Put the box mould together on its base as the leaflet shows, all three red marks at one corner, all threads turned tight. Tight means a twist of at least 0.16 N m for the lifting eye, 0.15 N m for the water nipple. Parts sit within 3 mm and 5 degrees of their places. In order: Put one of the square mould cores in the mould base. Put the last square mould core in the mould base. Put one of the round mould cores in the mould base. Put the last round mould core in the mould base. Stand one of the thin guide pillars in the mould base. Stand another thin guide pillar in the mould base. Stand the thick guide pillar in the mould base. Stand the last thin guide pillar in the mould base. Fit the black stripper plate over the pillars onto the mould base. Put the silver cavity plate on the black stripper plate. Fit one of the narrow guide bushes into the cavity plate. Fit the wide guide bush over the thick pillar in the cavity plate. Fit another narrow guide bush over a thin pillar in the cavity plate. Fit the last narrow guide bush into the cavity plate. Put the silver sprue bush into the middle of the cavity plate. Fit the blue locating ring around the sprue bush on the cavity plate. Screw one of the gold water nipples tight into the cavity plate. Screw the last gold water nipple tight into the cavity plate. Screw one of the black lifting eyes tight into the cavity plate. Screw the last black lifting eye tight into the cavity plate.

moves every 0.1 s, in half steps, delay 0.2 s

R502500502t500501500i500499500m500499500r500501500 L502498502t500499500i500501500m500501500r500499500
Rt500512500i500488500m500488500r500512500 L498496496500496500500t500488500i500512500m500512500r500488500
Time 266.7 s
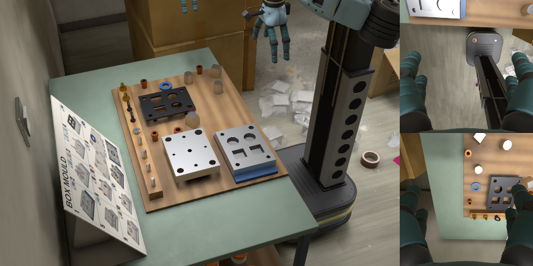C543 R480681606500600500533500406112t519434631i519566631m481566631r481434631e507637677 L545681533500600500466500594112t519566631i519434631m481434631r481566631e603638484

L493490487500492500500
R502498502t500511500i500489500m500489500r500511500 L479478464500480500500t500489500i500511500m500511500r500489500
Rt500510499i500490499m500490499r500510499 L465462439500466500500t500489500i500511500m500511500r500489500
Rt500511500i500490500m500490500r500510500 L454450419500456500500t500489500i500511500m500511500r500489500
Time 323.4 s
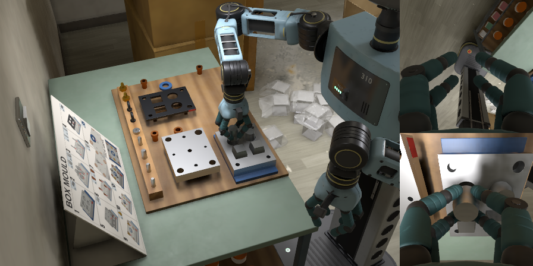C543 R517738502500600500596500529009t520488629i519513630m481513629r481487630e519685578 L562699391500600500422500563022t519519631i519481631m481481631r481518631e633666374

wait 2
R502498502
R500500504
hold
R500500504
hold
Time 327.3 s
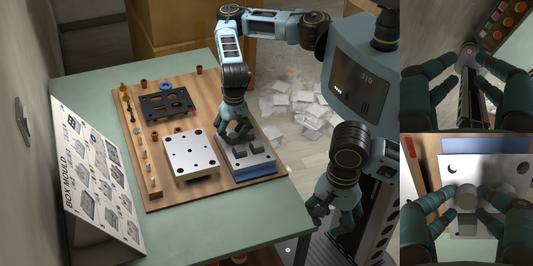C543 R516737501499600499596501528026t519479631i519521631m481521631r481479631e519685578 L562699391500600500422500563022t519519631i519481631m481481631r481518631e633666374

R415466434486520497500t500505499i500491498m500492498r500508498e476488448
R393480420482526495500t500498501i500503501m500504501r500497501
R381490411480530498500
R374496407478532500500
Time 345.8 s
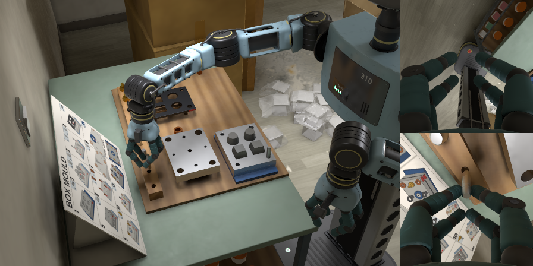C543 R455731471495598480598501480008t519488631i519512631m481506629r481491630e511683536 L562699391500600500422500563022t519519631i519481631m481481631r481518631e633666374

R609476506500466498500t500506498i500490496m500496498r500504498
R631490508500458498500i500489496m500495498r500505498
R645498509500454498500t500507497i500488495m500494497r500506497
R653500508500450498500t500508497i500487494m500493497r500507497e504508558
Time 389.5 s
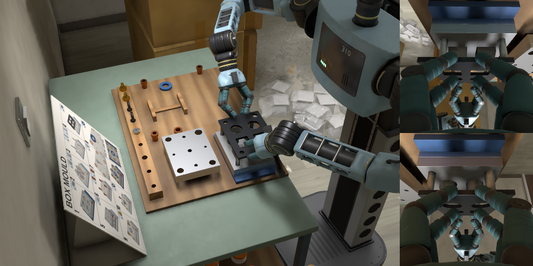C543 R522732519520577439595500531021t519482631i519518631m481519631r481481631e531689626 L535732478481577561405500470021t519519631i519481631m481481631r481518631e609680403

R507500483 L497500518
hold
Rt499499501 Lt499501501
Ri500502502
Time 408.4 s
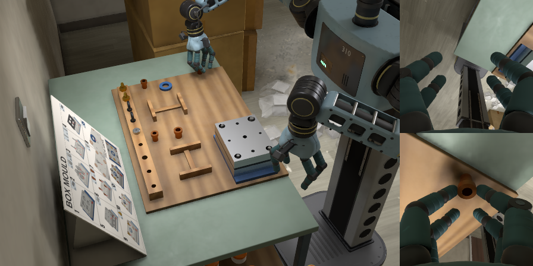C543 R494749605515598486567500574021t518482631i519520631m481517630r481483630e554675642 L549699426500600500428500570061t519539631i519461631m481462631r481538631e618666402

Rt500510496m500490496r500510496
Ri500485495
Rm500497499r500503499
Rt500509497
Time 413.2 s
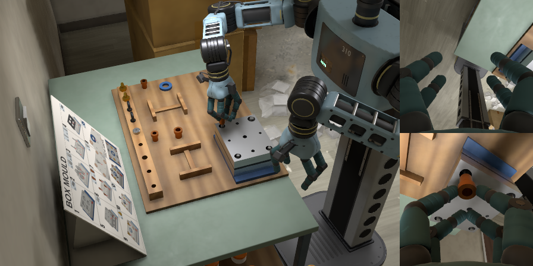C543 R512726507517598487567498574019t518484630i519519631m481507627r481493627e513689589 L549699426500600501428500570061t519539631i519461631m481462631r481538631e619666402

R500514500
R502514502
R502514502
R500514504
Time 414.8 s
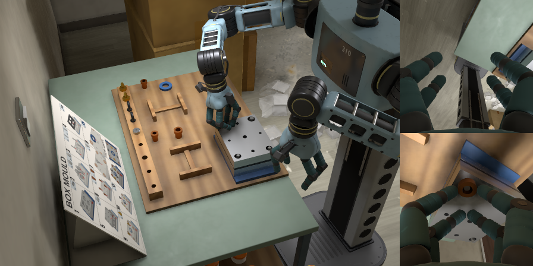C543 R512734507519598490567494574027t518480630i519523631m481511627r481489627e513692587 L549699426500600501428500570061t519539631i519461631m481462631r481538631e619666402

Rt500499500m500508502
Rm500505501r500495501
R500500502m500504501r500497501
hold
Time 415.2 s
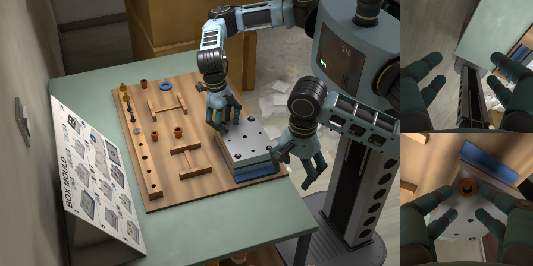C543 R512734507519598490567494574032t518476631i519524631m481522630r481478630e513692587 L549699426500600501428500570061t519539631i519461631m481462631r481538631e619666402

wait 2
R500488502r500499500
R498478504
R485466507500504500500
R469464510498508500500t500497500i500504500m500504500r500496500
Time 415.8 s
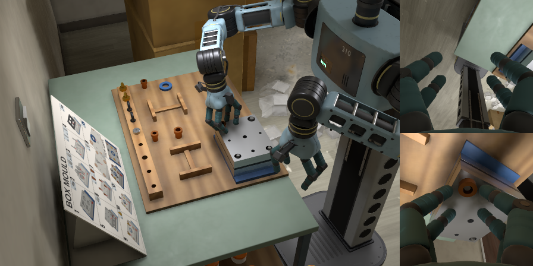C543 R512733507519598490567494574032t518476631i519524631m481524631r481476631e513691587 L549699426500600501428500570061t519539631i519461631m481462631r481538631e619666402

R441474517498512502500
R418492524496516504500
R392512530496522504500
R378530536496526504500
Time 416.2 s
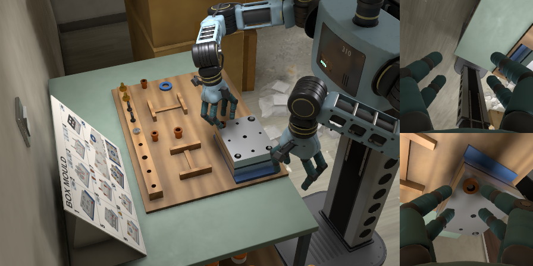C543 R506728508518598488570495571037t518473631i519527631m481527631r481473631e513689588 L549699426500600501428500570061t519539631i519461631m481462631r481538631e619666402

R378542536496526504500
R388550533496524506500
R412546525498520506500
R437536519498514506500
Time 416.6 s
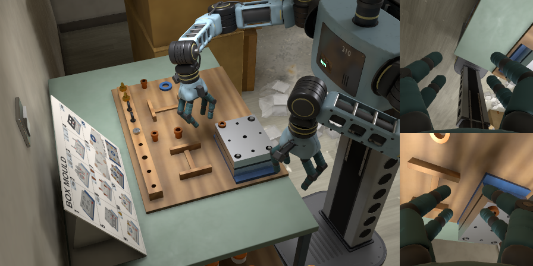C543 R487733513515598484579497561039t518473631i519528631m481528631r481472631e513690589 L549699426500600501428500570061t519539631i519461631m481462631r481538631e619666402

R463522513
R485512507500504504500
hold
R500500502
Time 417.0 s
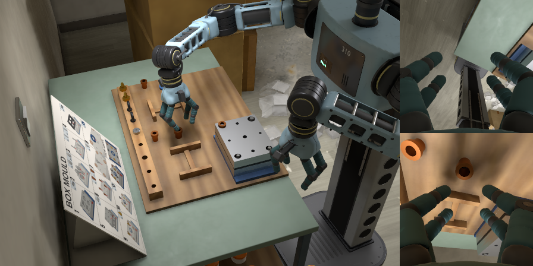C543 R476738516512598482584499555039t518473631i519528631m481528631r481472631e513691589 L549699426500600501428500570061t519539631i519461631m481462631r481538631e619666402

hold
hold
hold
R502514502
R504528502
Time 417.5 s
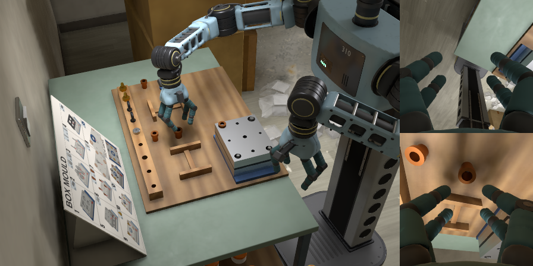C543 R476739516511598483584500554039t518473631i519528631m481528631r481472631e513691589 L549699426500600501428500570061t519539631i519461631m481462631r481538631e619666402

R504542504
R504546504
R502542504
R502532502
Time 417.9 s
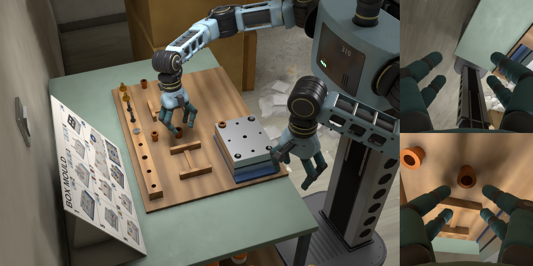C543 R476744516511598483584500554039t518473631i519528631m481528631r481472631e514693589 L549699426500600501428500570061t519539631i519461631m481462631r481538631e619666402

hold
hold
R502502502
Rt500505500i500495500m500494500r500506500
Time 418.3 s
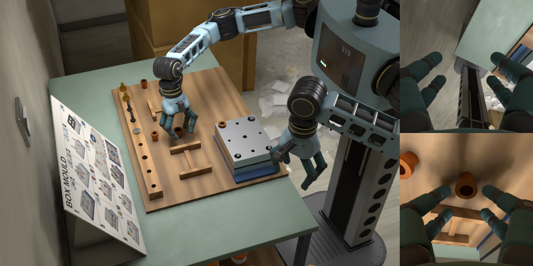C543 R476748516511598483584500554039t518473631i519528631m481528631r481472631e514694589 L549699426500600501429500570061t519539631i519461631m481462631r481538631e619666402

Rt500501500i500498500m500498500r500502500
Rt500505499i500492498m500492498r500508498
Rt500504500i500496500m500495500r500505500
hold
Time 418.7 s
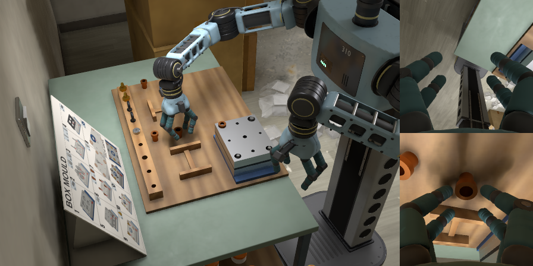C543 R476749516511598483584500554033t518475631i519525631m481524631r481476631e514695589 L549699426500600501428500570061t519539631i519461631m481462631r481538631e619666402

Rt500503501i500497501m500497501r500503501
Rt500499501i500497501m500497501r500503501
Rt501500500i500501500m500500501r500500501
Rt500504498i500495498m500495498r500505498
Rt500508497i500489496m500490496r500510496
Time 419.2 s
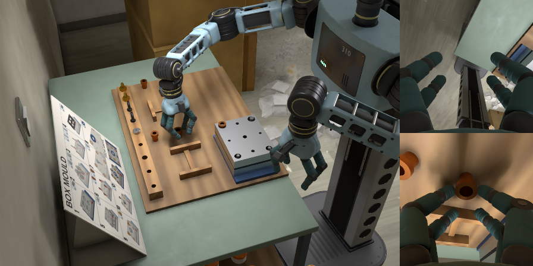C543 R476749516511598483584500554027t518478631i519521631m481519631r481481631e514695589 L549699426500600501428500570061t519539631i519461631m481462631r481538631e619666402

Rt500510497i500485495m500486495r500514495
Rr500510496
Rt500509498i500486496r500507498
Rt500509498
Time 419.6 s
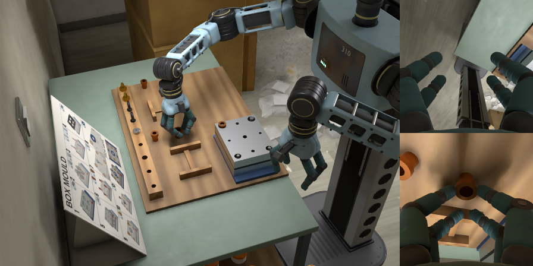C543 R476749516511598483584500554023t519480630i519520630m481508627r481492627e514695589 L549699426500600501428500570061t519539631i519461631m481462631r481538631e619666402

Ri500485495
hold
Ri500486495r500501499
Ri500487496m500499500
Rt500508498i500488497m500501500r500499500
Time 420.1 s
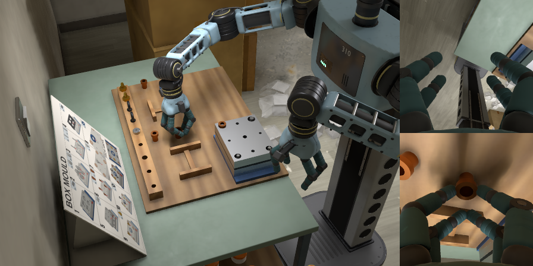C543 R476749516511598483584500554023t519481631i519520631m481507627r481493627e514695589 L549699426500600501428500570061t519539631i519461631m481462631r481538631e619666402

Rt500507498i500489497
hold
R502492502
R502478502
R508460501
R520442500
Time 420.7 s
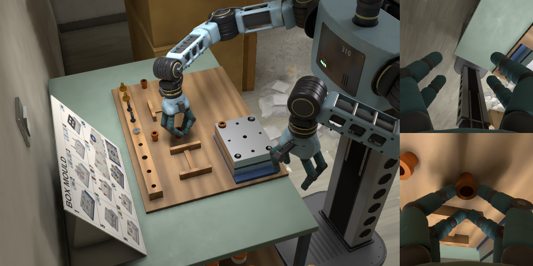C543 R476748516511598483584500554024t519481631i519520631m481508627r481492627e514694589 L549699426500600501428500570061t519539631i519461631m481462631r481538631e619666402

R542434499i500488496m500499500
R568432499
R594436499
R618440499
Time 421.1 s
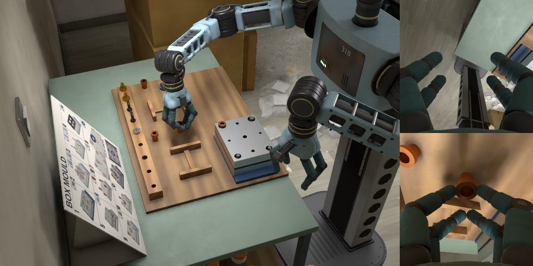C543 R480740516511598483584500554023t519481631i519520631m481508627r481492627e514691592 L549699426500600501429500570061t519539631i519461631m481462631r481538631e619666402

R632444498500500498500
R640446497
R644448497
R644448497
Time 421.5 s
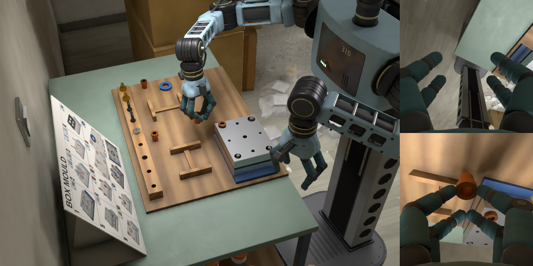C543 R498730515510598482584501554023t519481631i519520631m481507627r481492627e515689598 L549699426500600501428500570061t519539631i519461631m481462631r481538631e619666402

R640454497
R630462498i500489496m500501500
R610482497
R586504499
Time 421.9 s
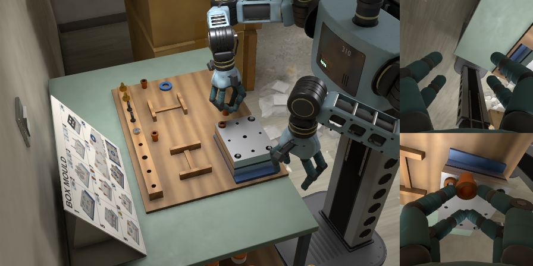C543 R520722515510598482584501554023t519481631i519520631m481507627r481492627e515688598 L549699426500600501428500570061t519539631i519461631m481462631r481538631e619666402

R560524499
R534536501i500487496m500499500r500501500
R518532501t500508498m500498500
Rt500508497m500498499r500502499
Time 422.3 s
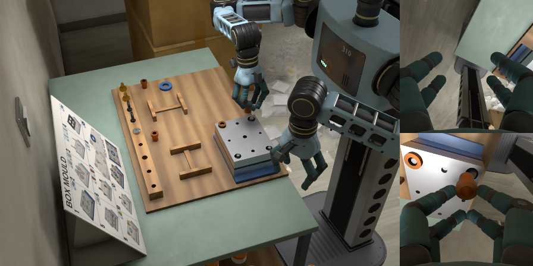C543 R533723514510598483584501554023t519481631i519520631m481508627r481492627e515689596 L549699426500600501428500570061t519539631i519461631m481462631r481538631e619666402

R504508502r500501500
Rt500507498i499488496m500500499
Rm500501500r500499500
Rt500508498i499487496m500499500r500501500
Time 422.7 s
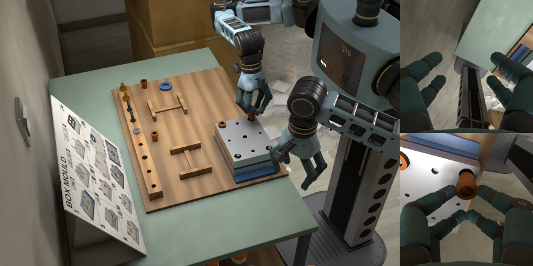C543 R535726514511598483584500554023t519481631i519520631m481507627r481493627e515690597 L549699426500600501429500570061t519539631i519461631m481462631r481538631e619666402

hold
R500502500502500500500i499487496
R500506500502500498500i499487496
R502510500t500507498i499488496m500501500r500500499
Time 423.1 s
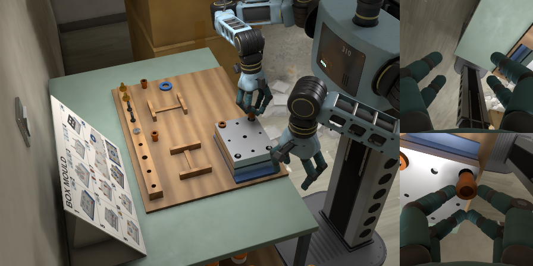C543 R535726514511598483584500554023t519481631i519520631m481507627r481493628e515691597 L549699426500600501428500570061t519539631i519461631m481462631r481538631e619666402

R502512500t500506498i499489497r500499500
R502512502i499490497r500498500
R502514502
R500514502t500507498i499488496m500499500r500501500
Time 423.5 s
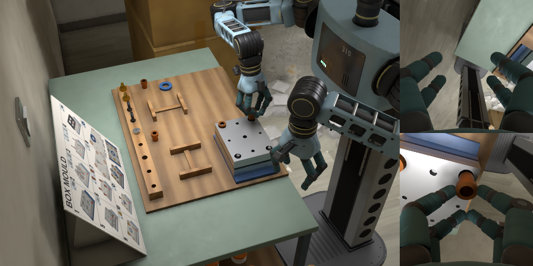C543 R535728514512598483584498554024t519481631i519520631m481508627r481492627e515691596 L549699426500600501428500570061t519539631i519461631m481462631r481538631e619666402

R500514502t500508497i499486495m500498499r500503499
R500514502i499486495m500497499
R502514502i499486495
R502514502i499486495
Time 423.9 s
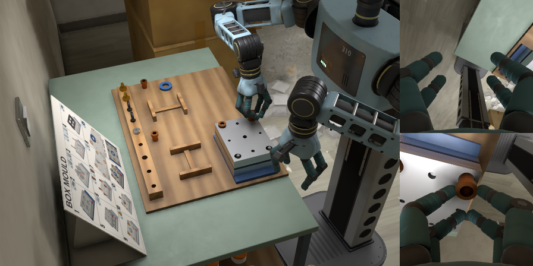C543 R534731514512598483584499554023t519481631i519520631m481507627r481493627e515692597 L549699426500600501428500570061t519539631i519461631m481462631r481538631e619666402

R502514502t500509497i499485495r500502499
R502514502i499485495m500498499
R502512502t500505499i500492498m500499500r500501500
Rt500499500i500501500m500501500r500499500
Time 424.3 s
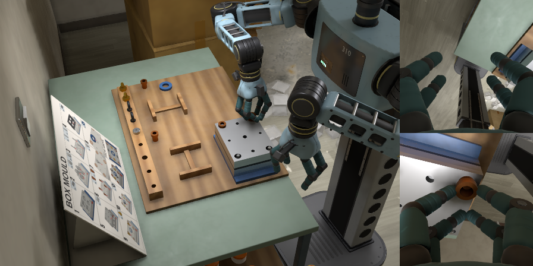C543 R535733514512598483584499554023t519481630i519520631m481507627r481493627e516694597 L549699426500600501428500570061t519539631i519461631m481462631r481538631e619666402

Rt500498500i500502500m500502500r500498500
Rt500495500i500504500m500504500r500496500
Rt500493500i500506500m500512502r500488502
Rt500492501i500505500m500514503r500486503
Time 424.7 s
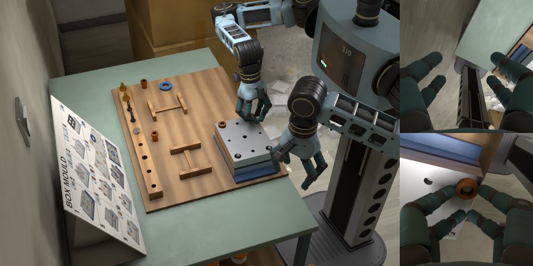C543 R535734514512598483584499554027t519479630i519523631m481509627r481491627e516694597 L549699426500600501428500570061t519539631i519461631m481462631r481538631e619666402

Rt500492501i500502500m500513503r500487503
Rt500494501m500509502r500491502
Rt500495500m500506501
Rr500497501
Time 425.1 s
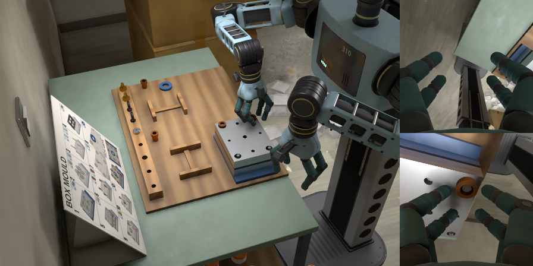C543 R535734514512598483584499554039t519472631i519527631m481522630r481478630e516694597 L549699426500600501428500570061t519539631i519461631m481462631r481538631e619666402

Rt500497501m500502501
hold
Rt500499501r500499500
hold
R500500502t500500501
R500490502t500501500
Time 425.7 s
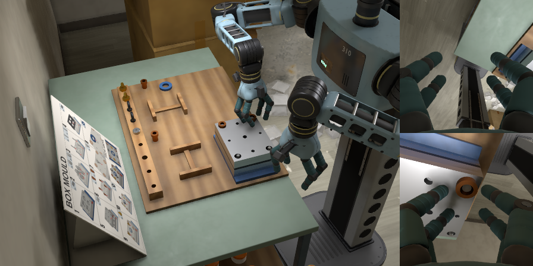C543 R535734514512598483584499554040t519470631i519526631m481526631r481474631e516694597 L549699426500600501428500570061t519539631i519461631m481462631r481538631e619666402

R500474502
R502448502t500502500e491470493
R502430502t500503500e489462491
R502442502e493470487
R502466502
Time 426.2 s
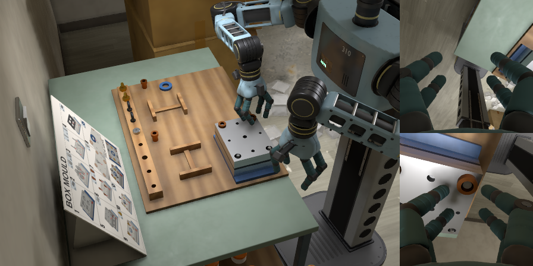C543 R534729514512598483584499554039t519471632i519526631m481526631r481474631e515690596 L549699426500600501428500570061t519539631i519461631m481462631r481538631e619666402

hold
hold
R502498502
hold
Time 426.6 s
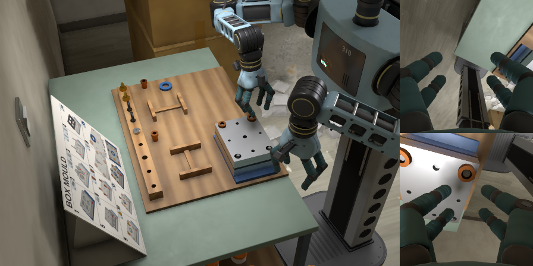C543 R535723514512598483584499554037t519473632i519526631m481526631r481474631e514688596 L549699426500600501429500570061t519539631i519461631m481462631r481538631e619665402

B499497504
B498490515
B497480531
R501500508500500500500 B495469546
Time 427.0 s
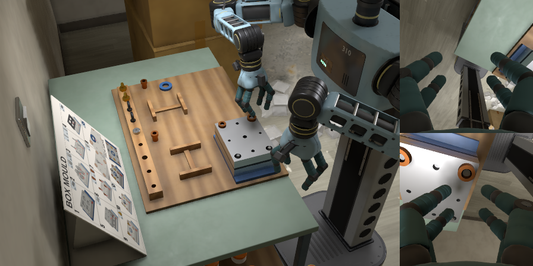C543 R535723513513598484583498556037t519473632i519526631m481526631r481474631e513688595 L551700425500600501427500569061t519539631i519461631m481462631r481538631e621665404

B494460558
B493455566
B493452571
B493452572
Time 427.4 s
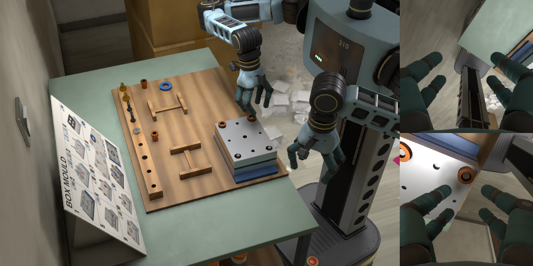C543 R534723516515598486573498568037t519473632i519526631m481526631r481474631e500688593 L564699432500600500417500556061t519539631i519461631m481462631r481538631e636665421

B494454568
B494460560
B495468548
B496478533
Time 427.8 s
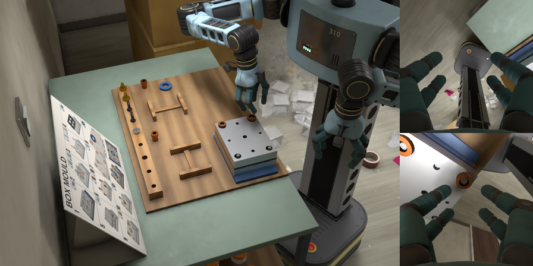C543 R533723518518598489558498581037t519473632i519526631m481526631r481474631e484688586 L579699442500600501408500539061t519539631i519461631m481462631r481538631e652665445

R504498498 B498489517
hold
hold
hold
